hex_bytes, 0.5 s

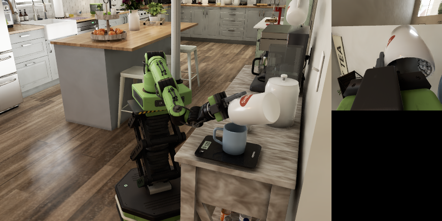R 256 360 935, 63 -56 -53, 36 82 -44, 12. Camera 593, 0 40 92, 100 1 0

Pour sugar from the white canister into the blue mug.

81486B8756647FB83AFFF
